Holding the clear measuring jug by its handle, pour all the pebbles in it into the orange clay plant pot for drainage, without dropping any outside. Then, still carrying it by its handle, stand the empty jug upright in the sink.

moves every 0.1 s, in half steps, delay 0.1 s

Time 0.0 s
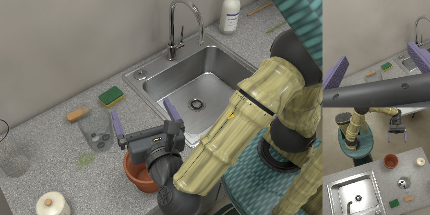C551 R484634359466507594594504533110e554584343

hold
R496508511485502499500
R489522528462504499500
R486532542444508502500
R484538548436512506500
R481540544433518509500
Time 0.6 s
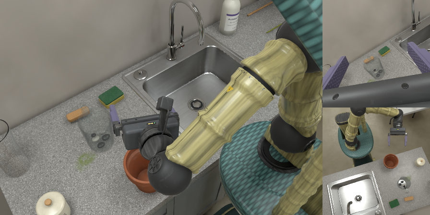C551 R481639365471536589596514526110e557582349

R480538542434522512500
R481536540436526517500
R483536539439532520500
R482534538441536521500
R480534537445538522500
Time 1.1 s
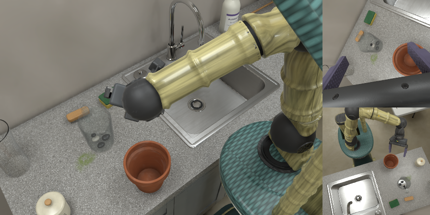C551 R476650377481579559593534485110e560579359

R480532537449542523500
R480532537451546522500
R478532537456550522500
R478532537457552522500
R477530538460554521500
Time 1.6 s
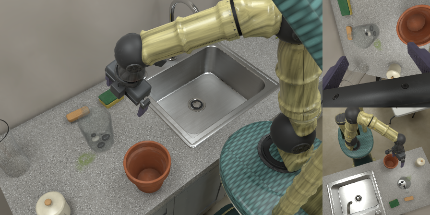C551 R470659387480594526566533432110e557580366

R479530539463556518500
R477532538464558516500
R475532538465560515500
R476532540468562511500
R476532540469564508500
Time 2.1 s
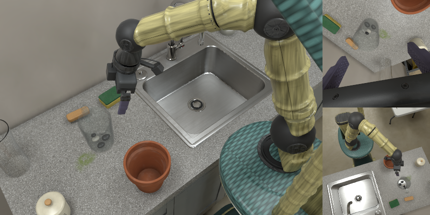C551 R463668398473596506513510401110e550582372

R477534538470564506500
R477534538469562503500e458522516
R479534539468562501500
R478536537468562499500
R477536538467562496500
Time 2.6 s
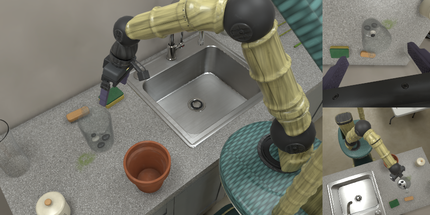C551 R457677409470595495453481414110e539588377

R478536537466562494500
R478536537464560493500
R476538536462558494500
R475538533460556493500
R475538533456556492460
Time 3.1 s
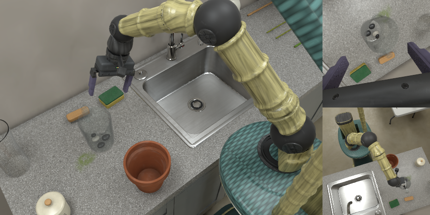C551 R450688419469593479414463465110e526598387

R475536533454554491460
R475536533453552493460
R473538533453550495460
R471538532450550496470
R470538534447548499500e483562562
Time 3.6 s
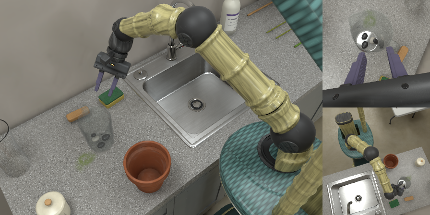C551 R443699428459581458409469528030e517612403

R470538534446546501500
R470538534447544504500
R470536534449540506500
R474530531454536508500
R477526528463530508500
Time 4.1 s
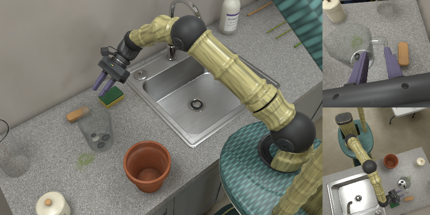C551 R435709438437554445431494573030e515630420

R483518517476518506500
R492506504490508505500
hold
R501498498
hold
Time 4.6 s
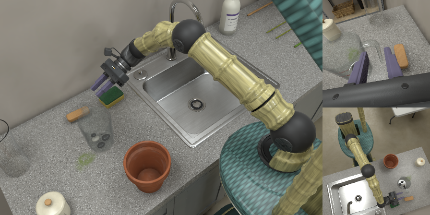C551 R432712441428543446441503581030e516638427

R495518496
R485542488
R475558480
R469562475500502500500
R466556472
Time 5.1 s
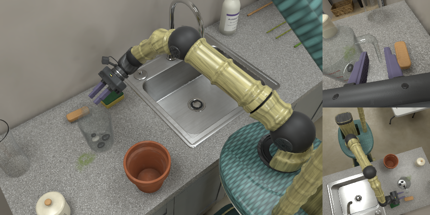C551 R428722438428544446441503580030e513644427

R460544470e471544481
R462532471
R467522475
R478512483
R490506492
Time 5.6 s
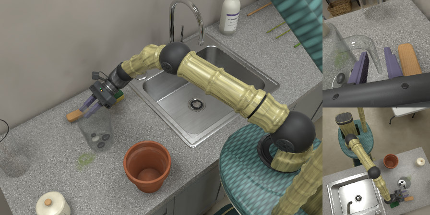C551 R418732430428544446441503581030e506655423

hold
hold
R500498500500500500470
hold
hold
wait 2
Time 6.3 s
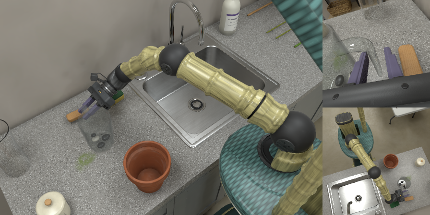C551 R417732430428544446441503581030e506656423

hold
R500500500
hold
hold
hold
R501476498
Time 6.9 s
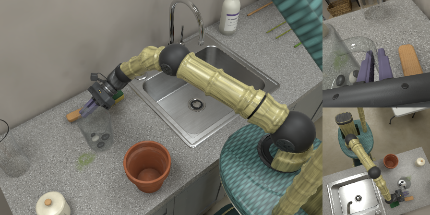C551 R417732430428544446441503581009e506656423

R500448496502498501500
R496424483505490504500
R491416467507482505500
R485424454510474508500
R486440446512470513500
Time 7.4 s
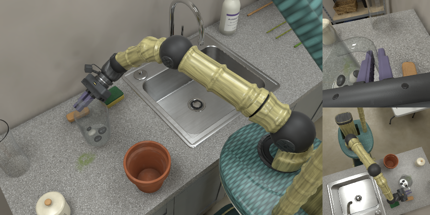C551 R415716425432544442434497575009e507646420

R487452438511468515500
R490458434510468514500
R492462431509468516500e483498470
R495466428509468516500
R500468425509466516500
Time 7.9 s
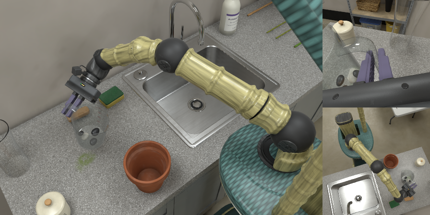C551 R412704407446543428416478550009e504643413

R505468425506466517500
R509468424506468517500
R512468423506468517500
R517468421504468518500
R521468422502468518500
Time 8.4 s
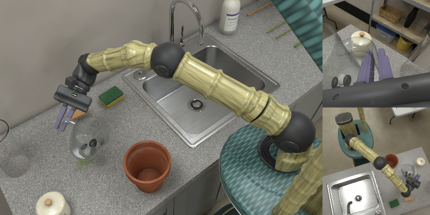C551 R414696386463541416411460520009e501641405

R525468422502468518500
R529468421499466519500
R533468423499466519500e494484466
R536470426498468516500
R541470426497468518500
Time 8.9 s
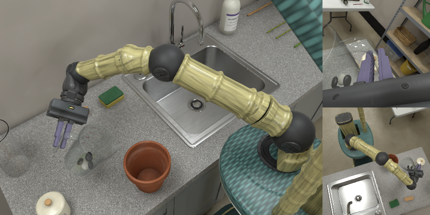C551 R421688364484536408418443492009e500635397

R544470429496468518500
R542472439494472515500
R538476450495476513500
R523488472497484507500
R507494492499494502500
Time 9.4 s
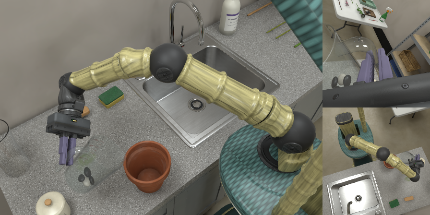C551 R432681347503531405432431475009e500630390

hold
hold
R517488506495500513500
R533476510490500526500
R544470514488500532500e534452517
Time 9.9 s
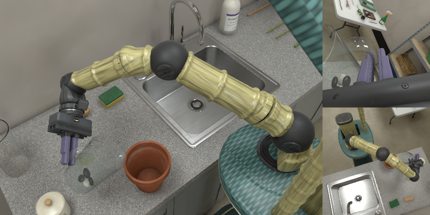C551 R434679348502529404438425476009e501628391

R547472518487500534500
R547478522487500536500
R551480523487500536500
R554480522486498533500
R556482521487498534500
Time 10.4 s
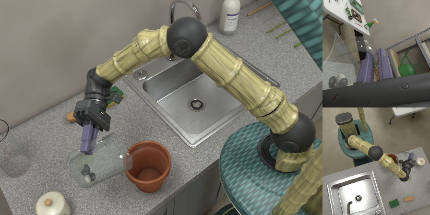C551 R447673353493516402466407487009e512616398

R556484521487498536500
R559486520487498536500
R559488520487500534500
R554490520488500532500e519492522
R551494519489498530500e514498520
